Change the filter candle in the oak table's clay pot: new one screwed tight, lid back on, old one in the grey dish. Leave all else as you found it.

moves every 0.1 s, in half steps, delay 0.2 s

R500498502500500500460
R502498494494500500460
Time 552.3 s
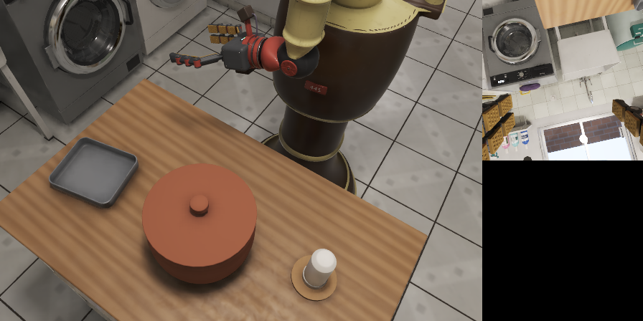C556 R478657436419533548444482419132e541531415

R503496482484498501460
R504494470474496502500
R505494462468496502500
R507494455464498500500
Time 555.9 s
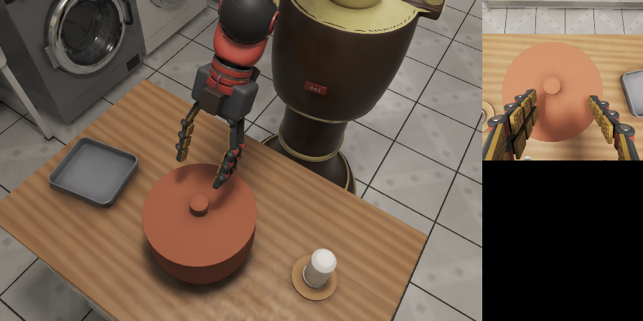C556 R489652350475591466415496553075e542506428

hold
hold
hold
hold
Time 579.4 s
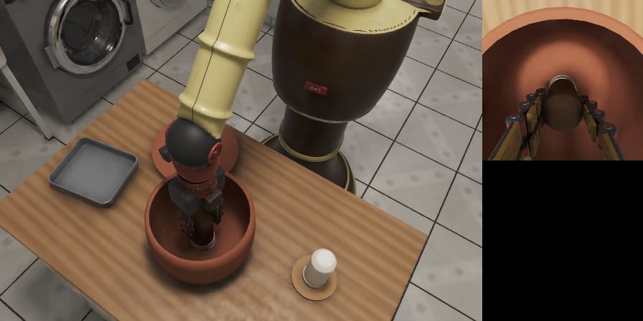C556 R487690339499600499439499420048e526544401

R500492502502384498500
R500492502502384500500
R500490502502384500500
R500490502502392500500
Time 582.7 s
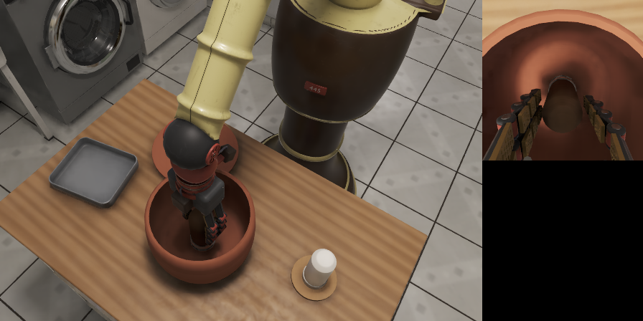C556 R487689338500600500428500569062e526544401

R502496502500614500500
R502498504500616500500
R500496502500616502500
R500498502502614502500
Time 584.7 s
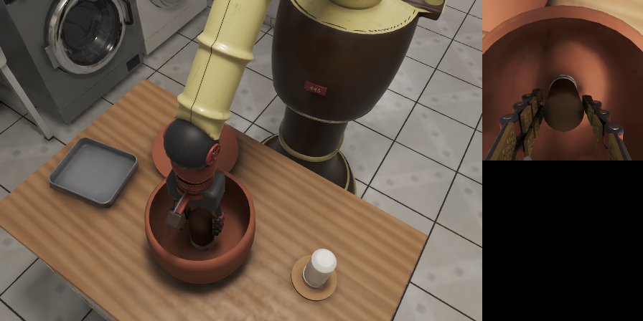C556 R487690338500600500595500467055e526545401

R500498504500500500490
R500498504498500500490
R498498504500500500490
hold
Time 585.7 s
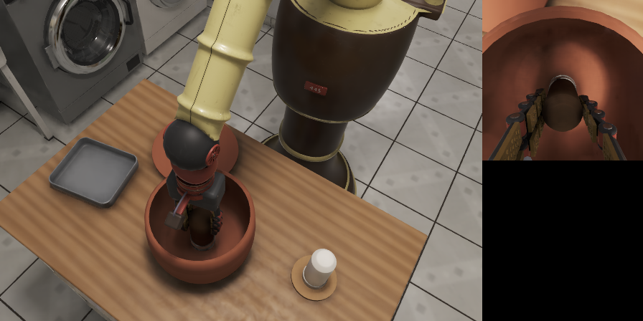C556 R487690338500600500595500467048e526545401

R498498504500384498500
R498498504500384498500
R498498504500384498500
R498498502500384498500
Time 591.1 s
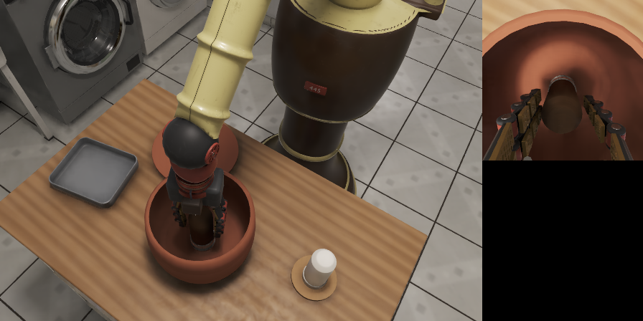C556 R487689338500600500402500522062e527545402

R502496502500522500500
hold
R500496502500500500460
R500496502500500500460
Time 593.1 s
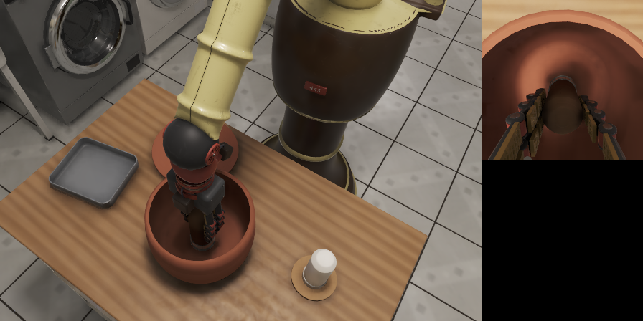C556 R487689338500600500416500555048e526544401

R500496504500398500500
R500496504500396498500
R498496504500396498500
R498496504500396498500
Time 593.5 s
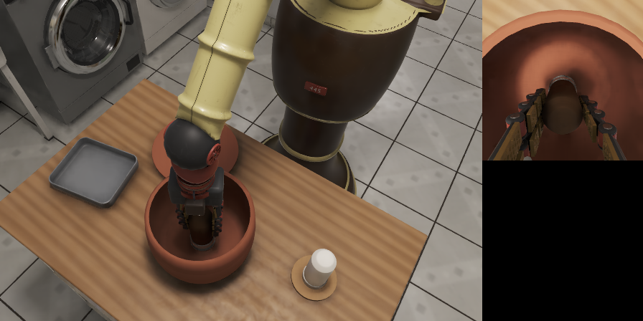C556 R487689338500600500400500493048e527544401

R498496504500396498500
R498494504500396498500
R498494504500398498500
R498492502500398500500
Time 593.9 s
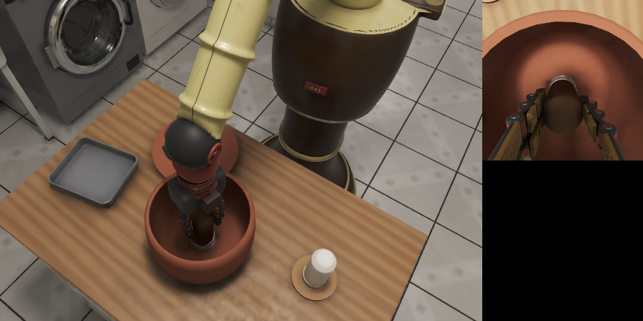C556 R488689338500600500425499434048e527544402

R496492502500396500500
R496492502500396500500
R496490502500398500500
R496490502500398500500
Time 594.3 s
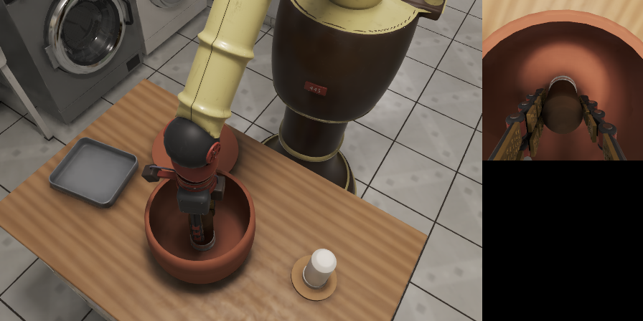C556 R488689339500600500499500400048e527544402

R496490502500404500500
R498492500500438502500
R500494502500476502500
hold
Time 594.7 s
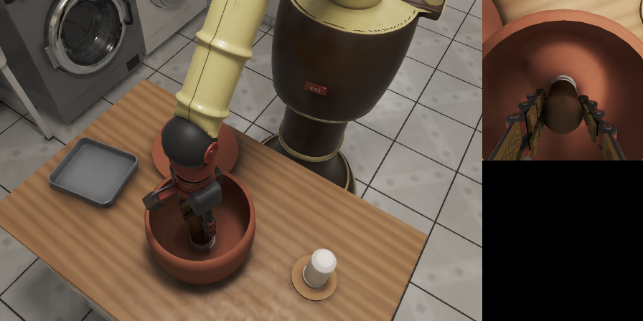C556 R487688339501600500565500424048e526544402

hold
R500496502
hold
R500480502
R500450502498502500500
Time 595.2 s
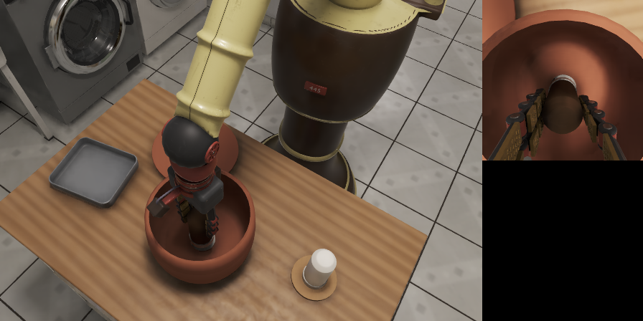C556 R487688339500600500573500432048e527544402

R500414502498504500500
R500390502500506500500
R496384504502508500500
R489384509502510500500
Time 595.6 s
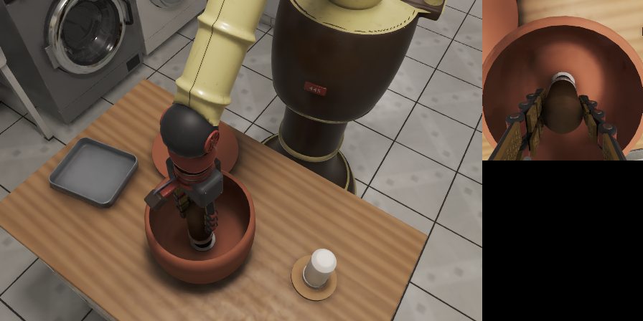C556 R487679338500600499572500431048e529538405

R467402520500514498500
R438426538500520498500
R416456556502524498500
R402478561500526500500
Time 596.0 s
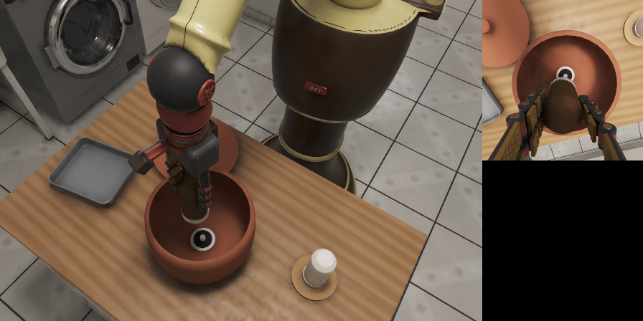C556 R484656340499600499567500426048e532526413

R402500563500526502500
R404512563500526502500
R408522560500526502500
R412532558500524502500
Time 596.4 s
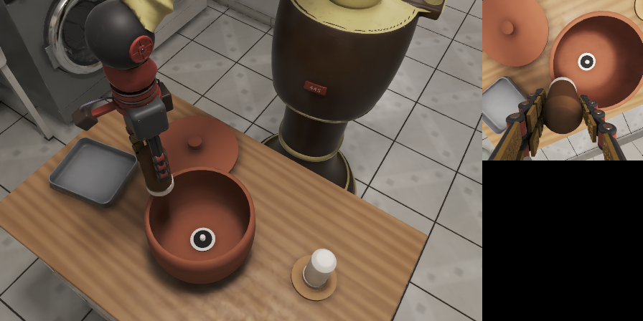C556 R465652352501600499552499415048e523526420

R418546556502522502500
R421556551500522502500
R423564549500522502500
R425566549500520502500
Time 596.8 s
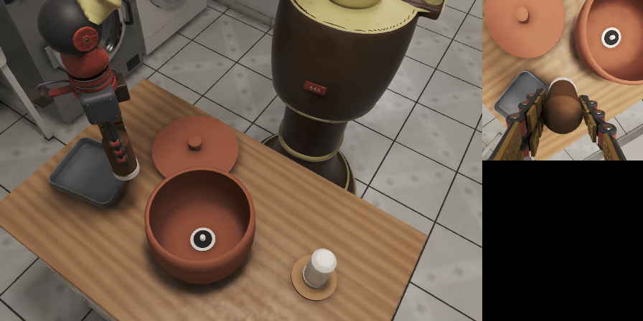C556 R446659364501600500536500407048e512532423

R429566549500518502500
R431564547500518504500
R441554540500516504500
R456540529500512502500
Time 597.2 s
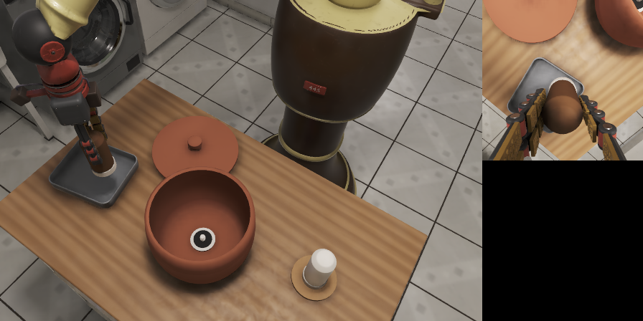C556 R429673374501600500522500402048e499544425

R475522518500508502500
R492508507
Re491504493
hold
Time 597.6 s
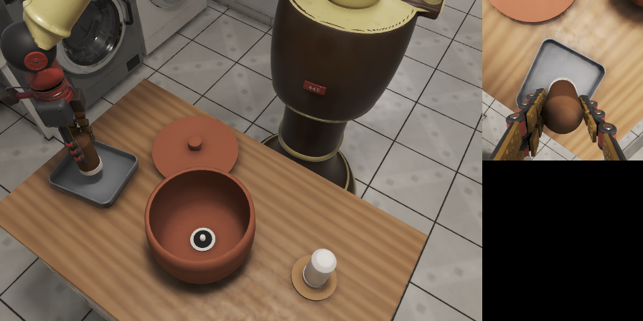C556 R418683380501600500513500401048e492554427

hold
hold
hold
hold
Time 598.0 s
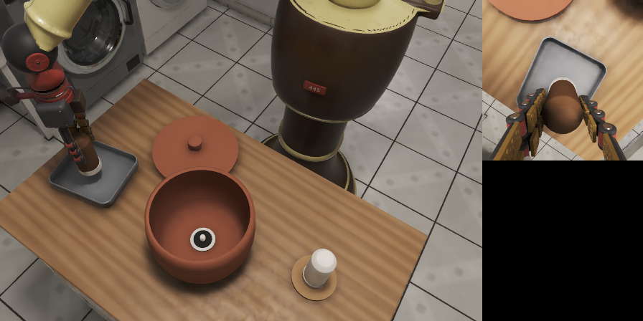C556 R418684380500600500513500401048e492553427

R506492502
hold
hold
hold
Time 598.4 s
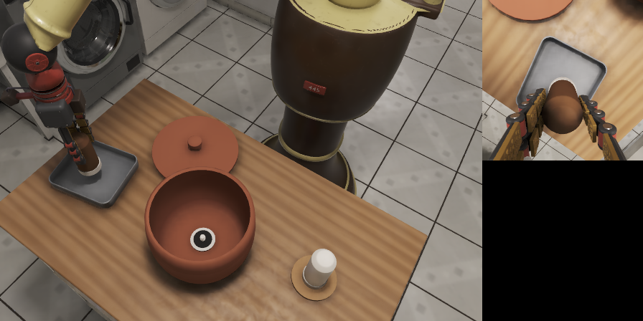C556 R418684380500600500513500401048e492553427

hold
R502514500
R504534500
R504540502
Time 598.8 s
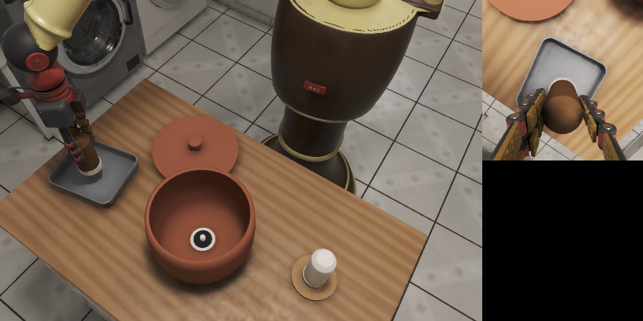C556 R418684380500600500513500401048e492553427

R504530502
R502522502
R504520502498500502520
R504512502
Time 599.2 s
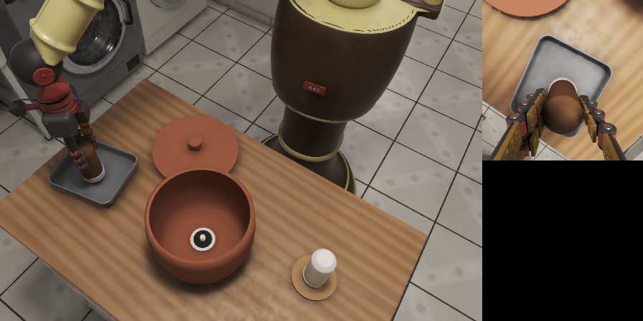C556 R419692380500600500513500401048e490558426

R502500502500500500500
hold
hold
hold
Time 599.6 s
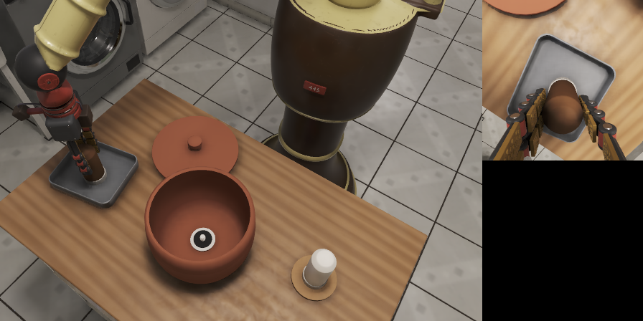C556 R419695380500600500513500401048e489560425

R504496502
hold
hold
hold
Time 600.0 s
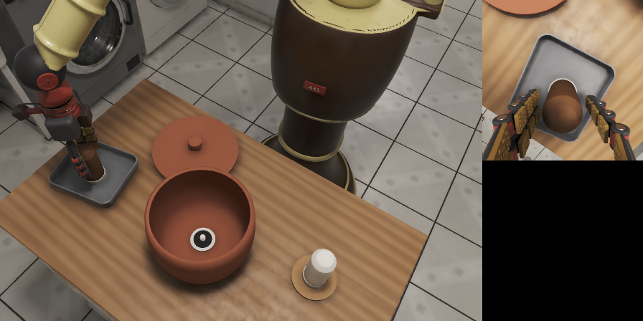C556 R419695380500600500513500401068e489560425

R502466500500500500512
R504434500
R506402498498498502500
R520398497500496500500
R545410481500492500500
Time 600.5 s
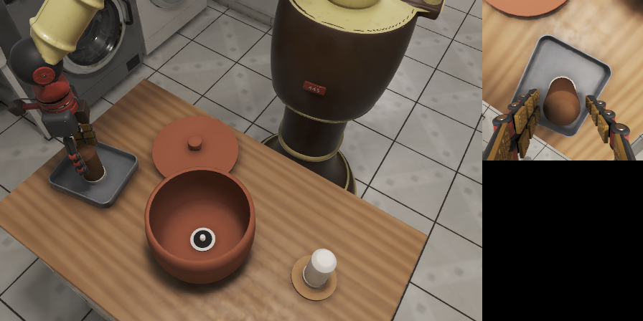C556 R418689380500600500513500401068e491556426

R574438467502486498500
R591462456502484498500
R597470453500482500500
R601478455500482500500
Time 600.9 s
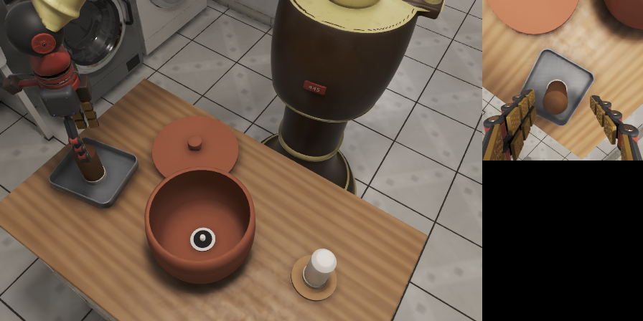C556 R427671377499600499518500402080e499542427

R601480457500482498500
R599482455500482498500
R599486455500480498500
R601492453500480498500
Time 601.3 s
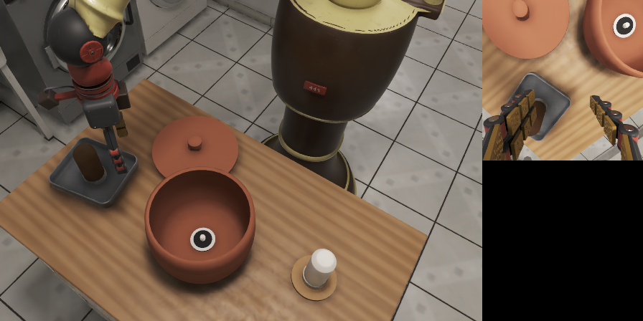C556 R445667368499600500529500404080e511533423

R601494453500480498500
R601496455500480498500
R601496455500480498500
R601496455500478498500
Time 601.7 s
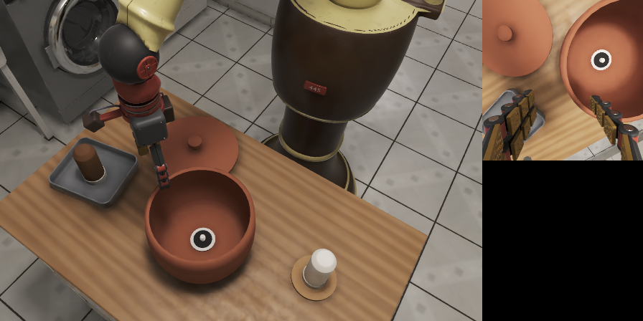C556 R468666357499600500544500410080e522529418

R601494453500478498500
R601496453500478498500
R599496455498478500500
R599498455498478500500
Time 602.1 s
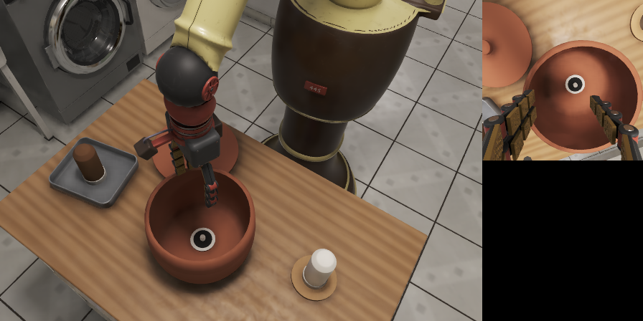C556 R489665347500600500558500418080e532526413

R599496455498478498500
R599498455500478498500
R597498455500480498500
R597502455500480498500
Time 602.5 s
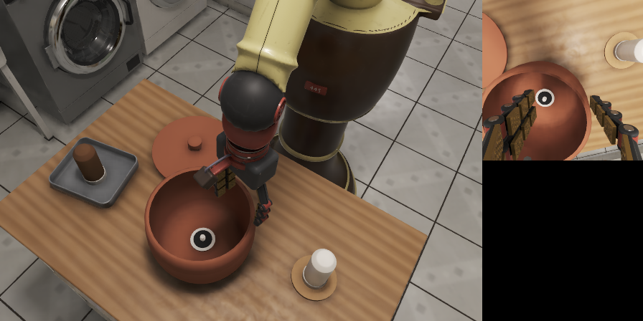C556 R510665337499600500570500429080e543525409

R595504456500478498500
R593506458498478498500
R588506460498480498500
R572506469500486498500
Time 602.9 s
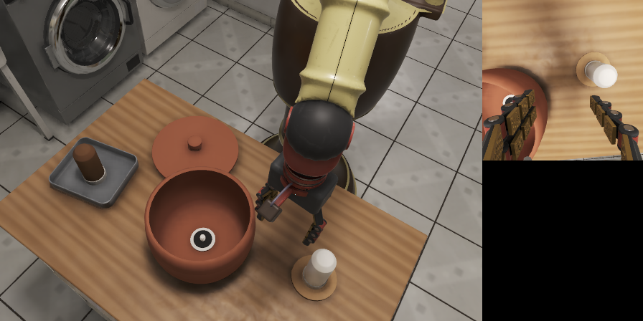C556 R531666327499600500580501440080e554527403

R551504479500490498500
R525500490498494498500
hold
R498496504
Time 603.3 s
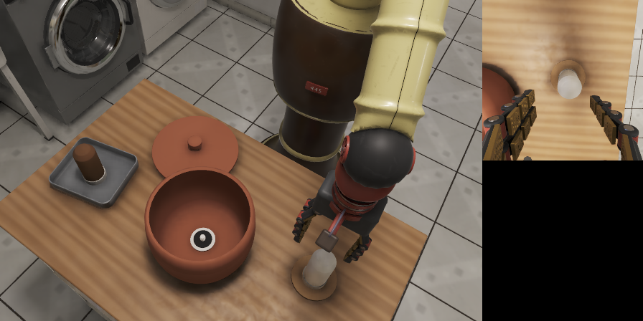C556 R547668320499600500586501450080e561530399

hold
Re495506482
hold
R502512502500500500486
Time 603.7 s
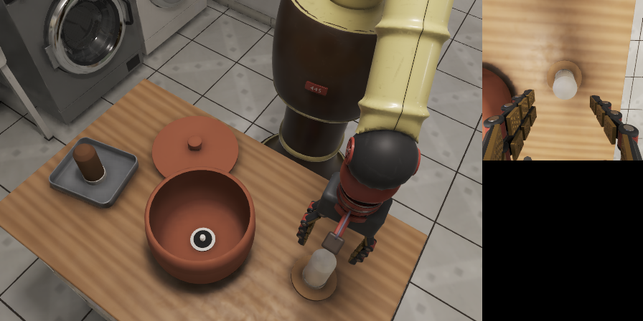C556 R548668319500600500587500451080e562530399

R506536502
R506558504
R504566502500500500500
R502566502
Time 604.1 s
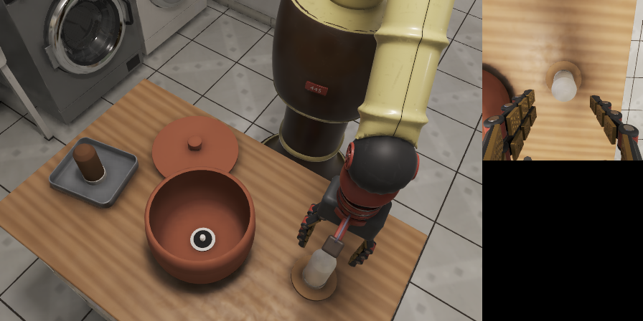C556 R549672319500600500587500451080e562532396

R500564504
R500556504
R500546504
R500532504
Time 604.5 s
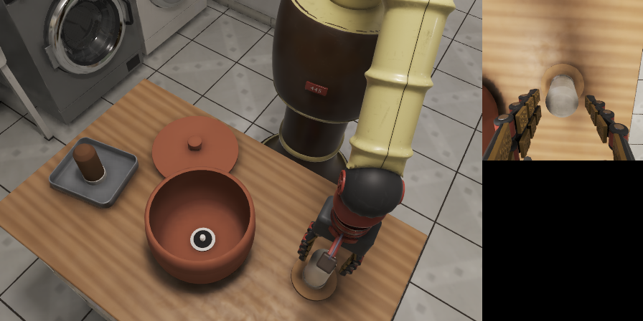C556 R549687319500600501587500451066e561541391

hold
hold
hold
R498496504500500500460
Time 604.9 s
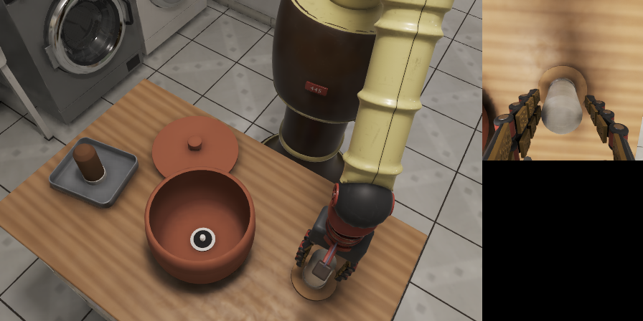C556 R550695319500600500587500451066e561546388

R498498502500500500460
R498498502500500500460
R500496502
hold
